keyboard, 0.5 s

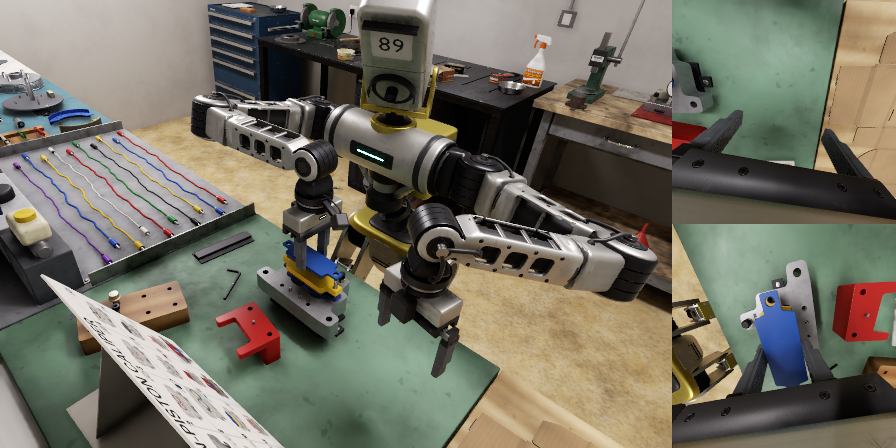R -17 526 660, 0 100 0, -68 0 -73, 48. L 147 517 450, 0 100 0, 59 0 -80, 110. Base. Camera 664, 3 56 83, 100 -6 0

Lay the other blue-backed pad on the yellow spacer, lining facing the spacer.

R> d1 f8 w1 x9
